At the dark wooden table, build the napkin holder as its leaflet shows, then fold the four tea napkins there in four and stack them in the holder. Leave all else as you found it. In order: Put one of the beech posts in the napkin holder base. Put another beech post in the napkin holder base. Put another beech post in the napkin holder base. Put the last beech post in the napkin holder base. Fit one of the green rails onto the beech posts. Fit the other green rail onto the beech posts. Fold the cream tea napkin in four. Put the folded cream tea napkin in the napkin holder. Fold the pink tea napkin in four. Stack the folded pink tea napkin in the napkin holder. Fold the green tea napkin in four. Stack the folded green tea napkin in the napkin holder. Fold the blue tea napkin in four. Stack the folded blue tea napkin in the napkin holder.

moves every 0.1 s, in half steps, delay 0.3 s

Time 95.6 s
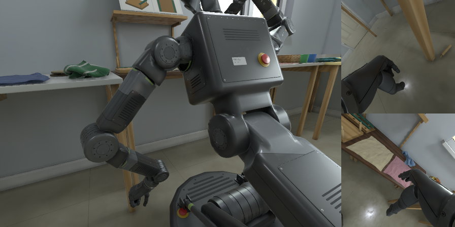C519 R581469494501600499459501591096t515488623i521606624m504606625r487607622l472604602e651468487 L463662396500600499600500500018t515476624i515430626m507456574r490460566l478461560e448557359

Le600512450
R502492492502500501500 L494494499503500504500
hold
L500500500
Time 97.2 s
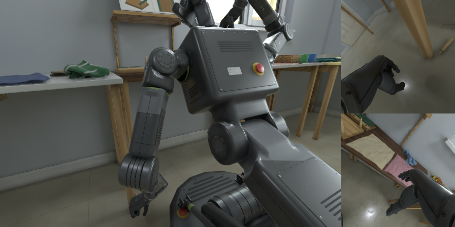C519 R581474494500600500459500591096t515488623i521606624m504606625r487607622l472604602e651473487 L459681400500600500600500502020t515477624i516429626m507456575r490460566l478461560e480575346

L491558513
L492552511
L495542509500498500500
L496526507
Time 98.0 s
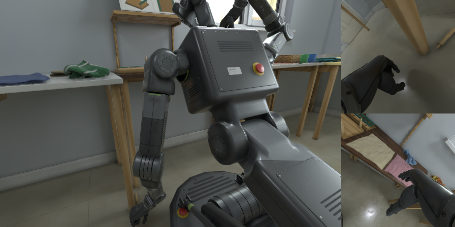C519 R581474494500600500459500591096t515488623i521606624m504606625r487607622l472604602e651473487 L456700405500600500600500504020t515477624i516429626m507456575r490460566l478461560e483584366

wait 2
B505494500
B515483500
B526470500
B534461500
B538456500
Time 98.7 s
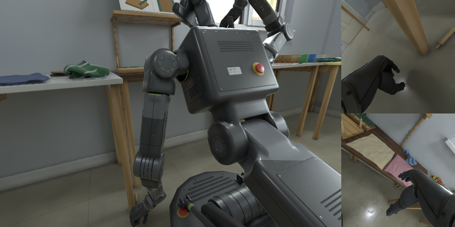C519 R581473494500600500459500591096t515488623i521606624m504606625r487607622l472604602e651473487 L457700405500600500600500504020t515477624i516429626m507456575r490460566l478461560e484584367

B539454500
B536457500
B531464500
R498496495 B523474500
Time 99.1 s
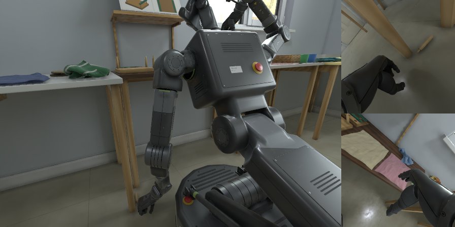C519 R589474512500600500459500591096t515488623i521606624m504606625r487607622l472604602e659474505 L465700423500600500600500504020t515477624i516429626m507456575r490460566l478461560e492584385

B513486500
B509497500
B517505500
B532509500
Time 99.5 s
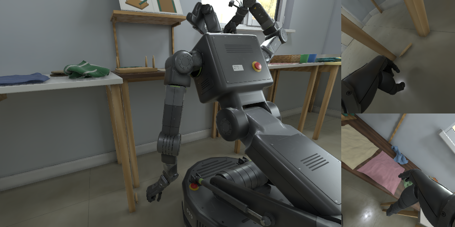C519 R598474530500600500459500591096t515488623i521606624m504606625r487607622l472604602e668473523 L473700441500600500600500504020t515477624i516429626m507456575r490460566l478461560e500584403

B542511500
B542511500
B531508500
B514505500
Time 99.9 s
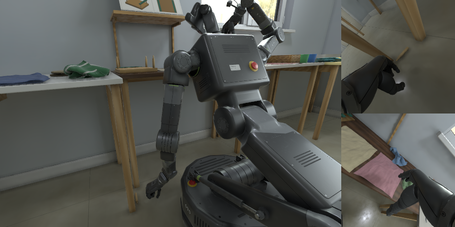C519 R595473535500600501459500591096t515488623i521606624m504606625r487607622l472604602e664473529 L470700447500600501600500504020t515477624i516429626m507456575r490460566l478461560e497584409

B507510500
B508521500
B514531500
B515530500
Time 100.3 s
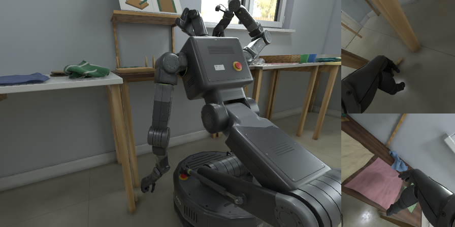C519 R585474548500600499459501591096t515488623i521606624m504606625r487607622l472604602e656473540 L461701458500600500600500504020t515477624i516429626m507456575r490460566l478461560e488584419

B510518500
hold
hold
hold
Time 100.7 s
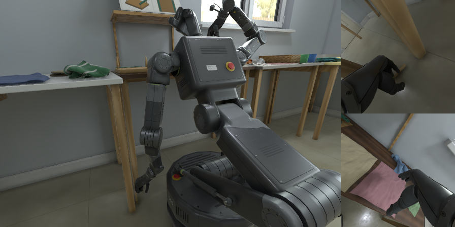C519 R574474547501600500459500591096t515488623i521606624m504606625r487607622l472604602e645473540 L450701457500600500600500504020t515477624i516429626m507456575r490460566l478461560e477584420

hold
hold
hold
hold
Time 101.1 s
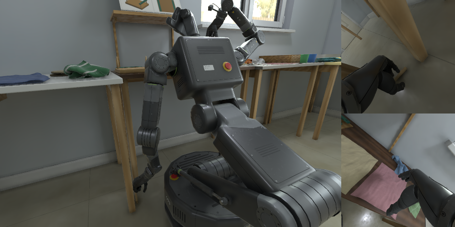C519 R574473547500600500459500591096t515488623i521606624m504606625r487607622l472604602e644473540 L449700458500600500600500504020t515477624i516429626m507456575r490460566l478461560e476584420

hold
L498500499500498500500t500499500i500502500
L494500499500496500500t500494499i500506499m500500499l501499499
L490502501500492500500t500499500i500501500m499500500l501500500
L488502500500490500500i499500500
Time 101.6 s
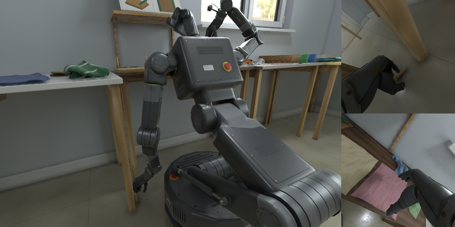C519 R574474547500600500459500591096t515488623i521606624m504606625r487607622l472604602e643473540 L449700458500600500600500504020t515477624i516429626m507456575r490460566l478461560e476584420

L488504500500490500500
L488502498500490500500
L487502500500492500500
L488502500500490500500
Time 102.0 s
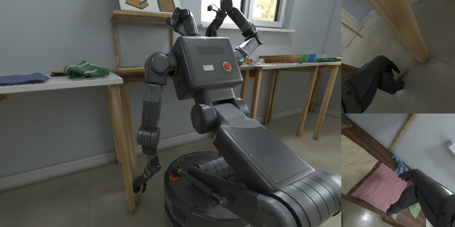C519 R573474547500600500459500591096t515488623i521606624m504606625r487607622l472604602e643473540 L447701458500600500600500508016t515475624i515432625m506456574r490460566l479461559e476585421

L488504500500490500500
L488504500500490500500
L488502500500492500500
L488502500500490500500
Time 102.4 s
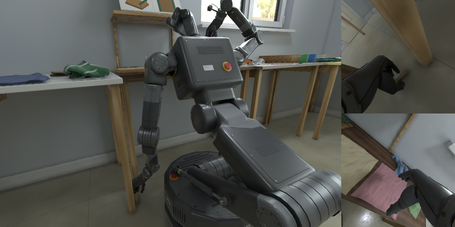C519 R573474547500600500459500591096t515488623i521606624m504606625r487607622l472604602e643473540 L445701458500600500599500514017t515476624i515431625m506456574r490460566l479461559e476585424

L488504500500490500500
L489506499500492500500
L492508498500494500500
L496510500
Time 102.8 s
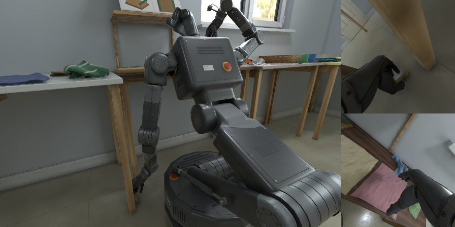C519 R573474547500600500459500591096t515488623i521606624m504606625r487607622l472604602e643473540 L443702458500600500598500520017t515476624i515431625m506456574r490460566l479461559e476586426

L497510501
L500512500
L500512500
L502512501
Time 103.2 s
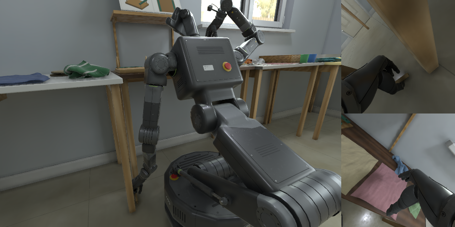C519 R574474547500600500459500591096t515488623i521606624m504606625r487607622l472604602e643473540 L441704458500600500597500525017t515476624i515431625m506456574r490460566l479461559e475586430

L500510500
L500512500
L500512500
L500512500
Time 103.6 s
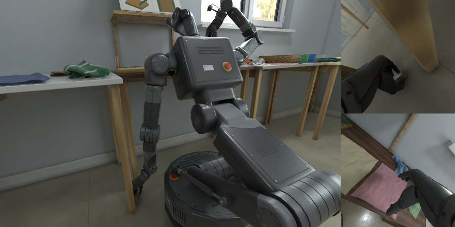C519 R574474547500600500459500591096t515488623i521606624m504606625r487607622l472604602e643473540 L441707458500600500597500525017t515476624i515431625m506456574r490460566l479461559e476587435

L500498500t500499500i500499500
L503498499
hold
Li500498500
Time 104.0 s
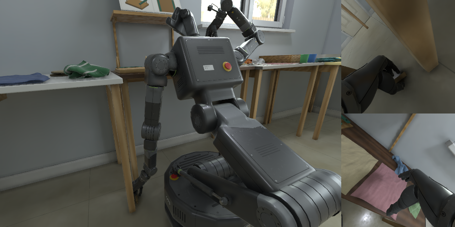C519 R574474547500600500459500591096t515488623i521606624m504606625r487607622l472604602e643473540 L441709458499600500597501525017t514477624i515433625m506456574r490460566l479461559e476587443

Li500498501
hold
Lt501499501i500499501
Lt501496500i500505500m501500500
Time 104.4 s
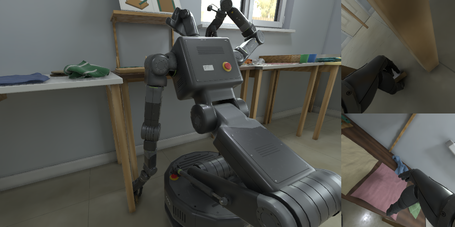C519 R573474547500600500459500591096t515488623i521606624m504606625r487607622l472604602e643473540 L441708457500600500597500525017t514475624i515432625m506456574r490460566l479461559e476587440

Lt500495500
Lt500494500i500506500
Lt500495500i501507500
Lt500496500i501508500
Lt500495500i501509499
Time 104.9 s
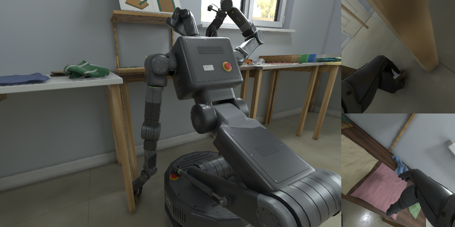C519 R574474547500600500459500591096t515488623i521606624m504606625r487607622l472604602e643473540 L441708457499600500597501525013t515472624i515433626m506456574r490460566l479461559e476587441

Lt500495500i501511499
Lt500495500i501510499
Lt500499499i501507498
Lt501495498i502511496m500500499l500500499
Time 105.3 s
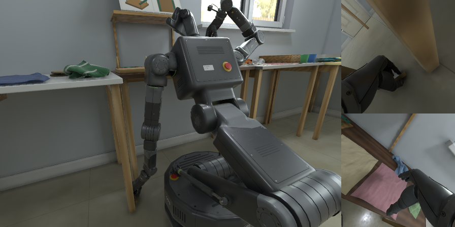C519 R574474547500600500459500591096t515488623i521606624m504606625r487607622l472604602e643473540 L440708457499600500597501525005t515467625i515437627m507456574r490460566l479461559e476587441

Lt501490497i503514495m500500497r500500497l500500497
Lt501488496
Lm500500497r500500497l501500497
Lm500500497r500500497l501499497
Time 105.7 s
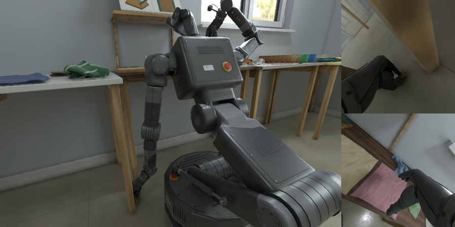C519 R574474547500600500459500591096t515488623i521606624m504606625r487607622l472604602e643473540 L440708457499600500597501525002t515466625i515441627m507456574r490460566l479461559e476587441

Lt501490497i501513496m500500497
Lm500500497r500500497l500500498
Lm500500497r500499497l500500498
L504498500
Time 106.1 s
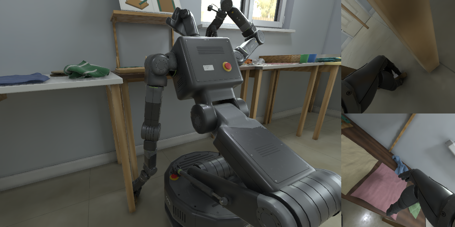C519 R574474547500600500459500591096t515488623i521606624m504606625r487607622l472604602e643473540 L441708457499600499597501525001t515464624i516441626m507456570r490460562l479461555e476587441

L504494500t502489497m500500497r500499498l500499498
L503486499
L502480501t502489497i502512496m500500497r499499499l500499499
L504478500
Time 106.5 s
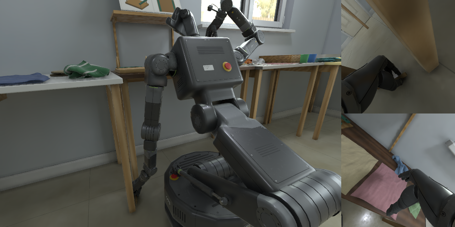C519 R574474547500600500459500591096t515488623i521606624m504606625r487607622l472604602e643473540 L441708458499600500597501525001t515465624i516441626m507456567r490460558l479460553e476587440

L511478501
L515476501m500499499r500499499l500499499
L521476503
L526478503
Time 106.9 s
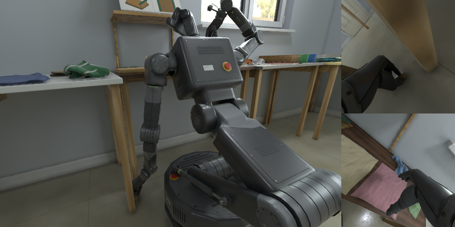C519 R574474547500600500459500591096t515488623i521606624m504606625r487607622l472604602e643473540 L442705458500600500597500525002t515465625i516442626m507456563r490459557l478459551e476587433

L524482502
L520486502
L513492500
hold
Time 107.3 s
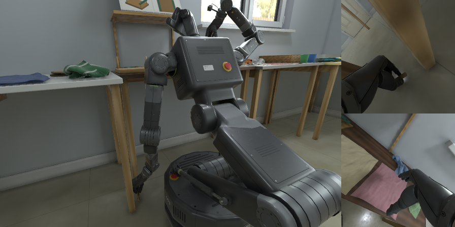C519 R574474547500600500459500591096t515488623i521606624m504606625r487607622l472604602e643473540 L445701458500600500597500525002t515465625i516442626m507455563r490458556l478458551e478586425

hold
hold
B498498500
B492488500
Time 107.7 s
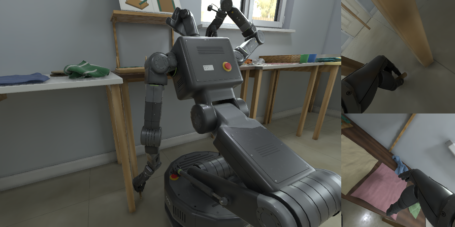C519 R574474547500600500459500591096t515488623i521606624m504606625r487607622l472604602e643473540 L448699458500600500597500525002t515465625i516442626m507455563r490458556l478458551e479585423

B484476500
B479467500
B479469500
B486479500
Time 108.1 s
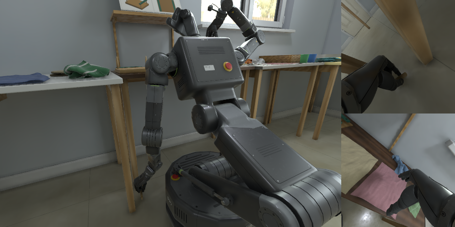C519 R575474546501600500459501591096t515488623i521606624m504606625r487607622l472604602e645473539 L451700458501600500597500525002t515465625i516442626m507455563r490458556l478458551e480585423

B491492500
B486500500
B471502500
B455501500
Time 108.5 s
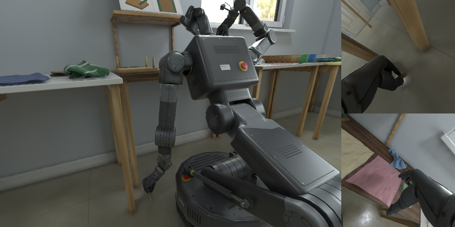C519 R591474544499600500459500591096t515488623i521606624m504606625r487607622l472604602e659473537 L464699456499600500597501525002t515465625i516442626m507455563r490458556l478458551e495585420

B444500499
B440500499
B442500500
B451500500
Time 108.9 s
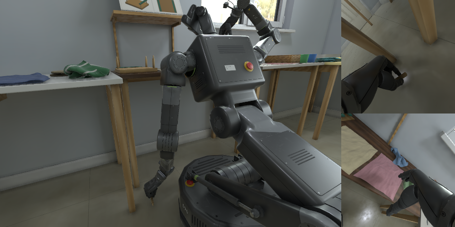C519 R594473532500600500459500591096t515488623i521606624m504606625r487607622l472604602e663473528 L469700444500600500597500525002t515465625i516442626m507455563r490458556l478458551e499585411

B464500500
B479500500
hold
hold
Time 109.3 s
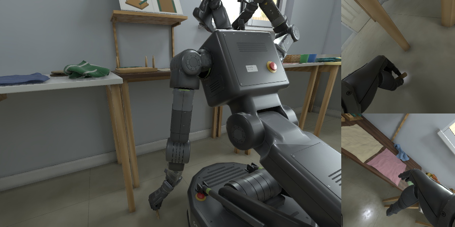C519 R604473511500600500459500591096t515488623i521606624m504606625r487607622l472604602e673473506 L478699423500600500597500525002t515465625i516442626m507455563r490458556l478458551e508585390

hold
hold
hold
hold
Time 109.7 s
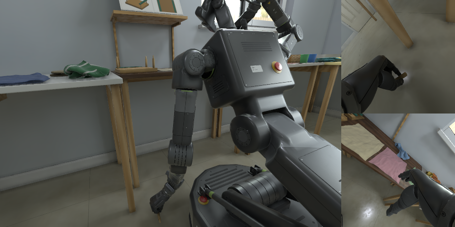C519 R605474509500600500459500591096t515488623i521606624m504606625r487607622l472604602e675474502 L479700420500600500597500525002t515465625i516442626m507455563r490458556l478458551e510585385

hold
hold
hold
R499496497 L500496500
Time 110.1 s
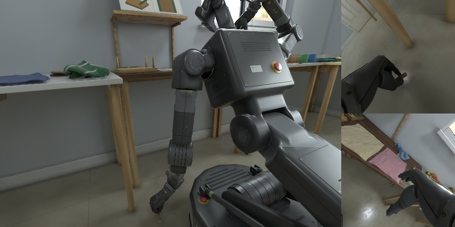C519 R605474509500600500459500591096t515488623i521606624m504606625r487607622l472604602e675473502 L479700420500600500597500525002t515465625i516442626m507455563r490458556l478458551e510585385

R501482494502500501500e503486495 L497486505502500501500e500488504
R503462490e509466484 L494468511e503468511
R505442487504500502500e512444477 L493446512504500502500e504448514
R503434490e512434474 L498436508e506436510
R500440496e511436476 L500438500e507436508
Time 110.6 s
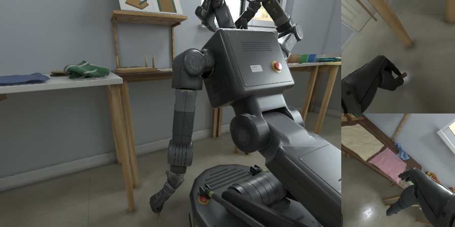C519 R605472509500600500459500591096t515488623i521606624m504606625r487607622l472604602e675473502 L479698421500600500597500525002t515465625i516442626m507455563r490458556l478458551e510585385

R497448501e511440479 L501448498e509440516
R497456501e511446479 L501456494t502488496i501510496r500499500e509442525
R498460504e513448480 L503458495498500499500e510442533
R498468504498500499500e513450480 L505464491e511440547
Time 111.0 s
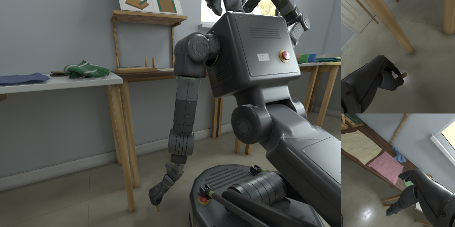C519 R606460507499600501459498591096t515488623i521606624m504606625r487607622l472604602e677461497 L478687423499600502597501525002t515465625i516442626m507455563r490458556l478458551e511574386

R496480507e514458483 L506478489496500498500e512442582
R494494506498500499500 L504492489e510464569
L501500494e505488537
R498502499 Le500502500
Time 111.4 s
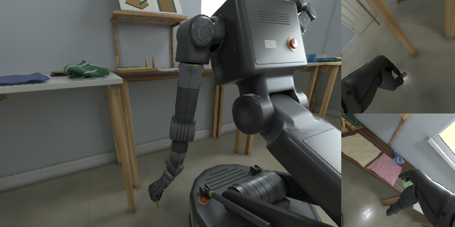C519 R606453508500600500459500591096t515488623i521606624m504606625r487607622l472604602e680451493 L479679422499600501597501525002t516464624i516441626m507455563r490457556l478458550e513563392

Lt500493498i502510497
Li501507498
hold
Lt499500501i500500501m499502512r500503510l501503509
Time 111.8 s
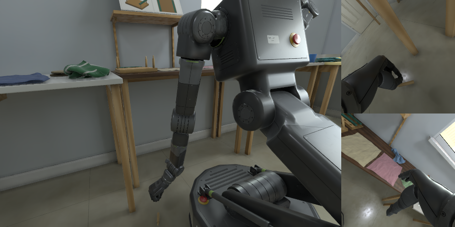C519 R605454509500600500459500591096t515488623i521606624m504606625r487607622l472604602e681449492 L479679420500600500597500525000t517458622i517447624m507455562r490457556l478458550e514559401

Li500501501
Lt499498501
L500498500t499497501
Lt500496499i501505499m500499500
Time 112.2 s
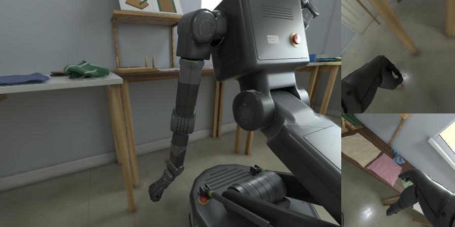C519 R605454509500600500459500591096t515488623i521606624m504606625r487607622l472604602e681448492 L479679420500600500597500525000t516460624i517447625m506457569r490460562l479461555e514559401

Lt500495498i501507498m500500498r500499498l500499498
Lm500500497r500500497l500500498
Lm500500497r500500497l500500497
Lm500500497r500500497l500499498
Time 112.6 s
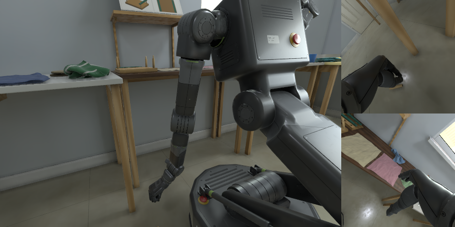C519 R605453509500600500459500591096t515488623i521606624m504606625r487607622l472604602e681448492 L479679420500600500597500525000t515459625i517448626m506457574r490460566l479461559e514559401

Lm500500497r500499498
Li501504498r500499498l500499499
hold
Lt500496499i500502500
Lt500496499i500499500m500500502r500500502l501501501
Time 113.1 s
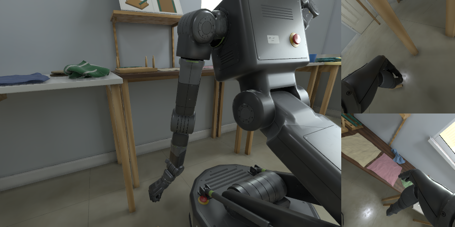C519 R605453509500600500459500591096t515488623i521606624m504606625r487607622l472604602e681448492 L479679420500600500597500525000t515460625i517449625m506457569r490460562l478460556e514559401

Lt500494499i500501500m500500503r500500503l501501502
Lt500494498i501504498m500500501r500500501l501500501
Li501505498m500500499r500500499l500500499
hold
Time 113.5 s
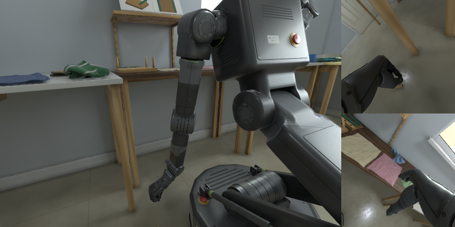C519 R605453509500600500459500591096t515488623i521606624m504606625r487607622l472604602e681448492 L479679420500600500597500525000t515460625i517448626m506457569r490459561l478460556e514559401

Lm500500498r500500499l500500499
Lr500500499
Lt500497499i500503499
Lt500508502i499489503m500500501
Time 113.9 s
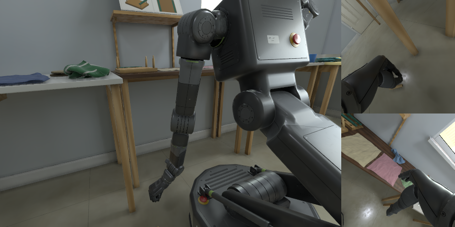C519 R605453509500600500459500591096t515488623i521606624m504606625r487607622l472604602e681448492 L479679420500600500597500525000t515459624i517448625m506457569r490459561l479460556e514559401

Lt500524503i499474503m500500503r500500501
Lt500543501i499456499m500500505r500500502l500500502
Lt501543497i500458495m500500505r500499503l500501502
Lt501530496i500470495m500500502r500499503l500501503
Lt500515497i500484496m500500501r500500502l500500502
hold
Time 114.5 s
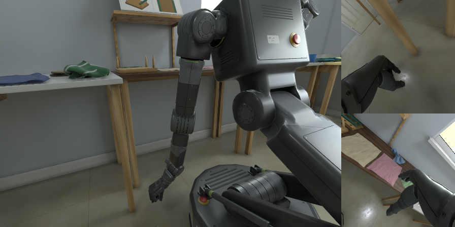C519 R605453509500600500459500591096t515488623i521606624m504606625r487607622l472604602e681448492 L479679420500600500597500525027t515482627i516424629m506457571r490459562l479460556e514559401

Lr500501501l500500501
R498502499e494510511 L501504498i500499500e501504498
R498518504498500499500e479536534 L504518493e500520487
R496540507e465570556 L506538489498500499500e501546469
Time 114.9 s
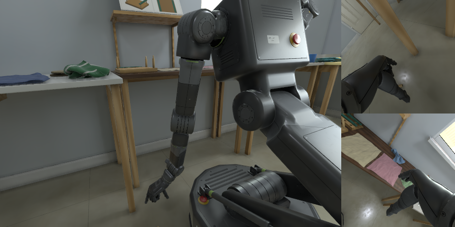C519 R605453509500600500459500591096t515488623i521606624m504606625r487607622l472604602e681448492 L479679420500600500597500525072t515513623i516395624m506457574r490459565l478461559e514559400

R496556507496500498500e465582556 L504556489e502564467
R496564503e483574536 L501566494498500499500e502572480
R498558499e497558514 L499562497e504570480
R500550496e504550505 L499554502e506568472
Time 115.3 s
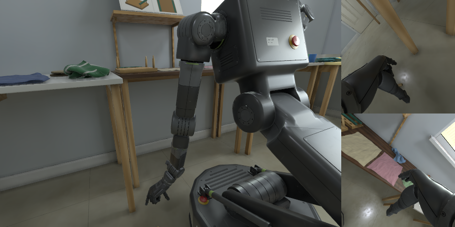C519 R605457510500600499459501591096t515488623i521606624m504606625r487607622l472604602e678455497 L480682419500600499597500525073t515513623i516394624m506457574r490460566l478461559e514562399

R501542494e500544504 L499544502e511566458
R502534492502500501500e498540504 L496536507502500501500e517562457
R503522490e493536505 L494524511504500502500e524558452
R504502489504500502500e495518502 L493508512e526536469
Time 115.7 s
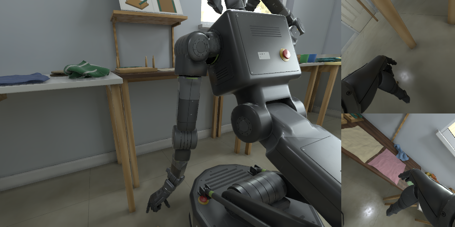C519 R604469511501600498459502591096t515488623i521606624m504606625r487607622l472604602e676467501 L481695418501600498597500525073t515513623i516394624m506457574r490460566l478461559e515576394

Re496502498 L495498509
hold
hold
hold
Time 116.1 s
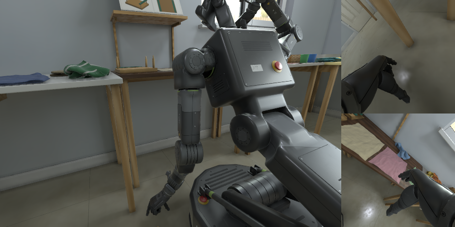C519 R605475510500600499459501591096t515488623i521606624m504606625r487607622l472604602e675474502 L480700419500600499597500525073t515513623i516394624m506457574r490460566l478461559e519586386

hold
R499498497
hold
hold
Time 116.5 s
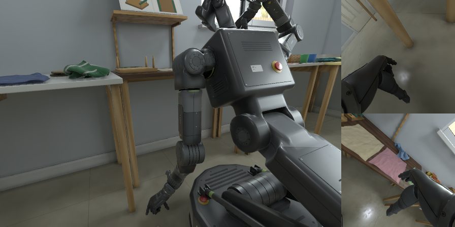C519 R605474509500600500459500591096t515488623i521606624m504606625r487607622l472604602e675473502 L479699420500600499597500525073t515513623i516394624m506457574r490460566l478461559e520586387

hold
hold
hold
hold
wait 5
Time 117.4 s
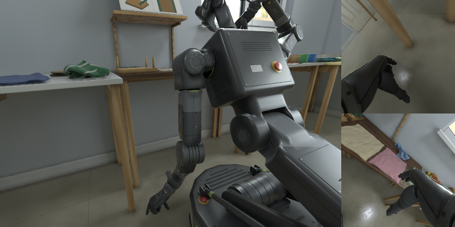C519 R605474509500600500459500591096t515488623i521606624m504606625r487607622l472604602e675473502 L479700420500600499597500525073t515513623i516394624m506457574r490460566l478461559e520586387

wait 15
L501500494501502498500t500492502i499510502
L500500487501504498500t500486502i499516502
L502502476501506498500t500485501i500516497
L501502469501506498500i500511491
L501504464501508498500i501511484
L501502464501508498500i501511486
L501504464501508498500t500501497i501510492
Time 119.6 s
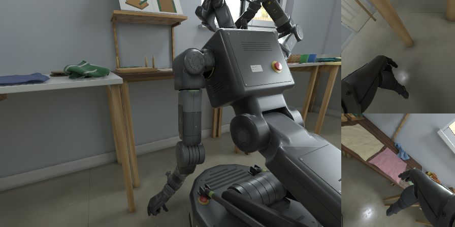C519 R605474509500600500459500591096t515488623i521606624m504606625r487607622l472604602e675473502 L480700418501600500597499523053t515501624i515410625m506457574r490460566l478461559e519586385

L500504466501508498500t500496493i501510498
L501504464501510498500t501490485i501505500
L503504465502510496500t501489484i501505500
L503506465502508496500t500490489
